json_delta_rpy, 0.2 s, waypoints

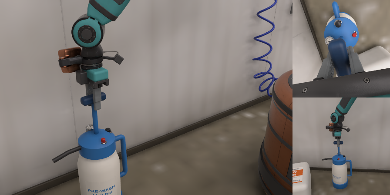R 866 178 415, 1 0 -100, -75 67 -1, 28. Camera 570 961 811, 15 -90 -42, -99 -17 0

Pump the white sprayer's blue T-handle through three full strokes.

{"arm": {"position": {"x": -0.5, "y": 0.5, "z": -3.4}, "rotation": {"roll": 0.0, "pitch": 0.5, "yaw": 0.0}, "grip": 0.61}}
